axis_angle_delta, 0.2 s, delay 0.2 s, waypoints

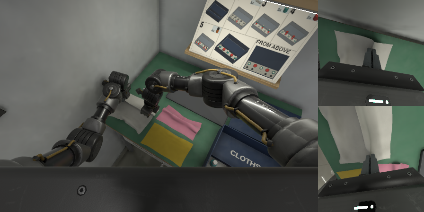R 502 57 46, 9 14 -99, 87 -50 1, 2. L 590 212 47, 13 13 -98, 86 -50 5, 2. Base. Head 0 60. Camera 117 0 786, 50 0 -87, 0 -100 0

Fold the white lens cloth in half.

right position: 1.7 -1.1 3.1; rotation: -0.72 0.67 -0.17 0.3; gripper: 0.5
left position: 1.7 -1.1 3.1; rotation: -0.32 -0.95 0.00 3.2; gripper: 0.0
base: 0.0 0.0 0.0
head: 0.1 0.0
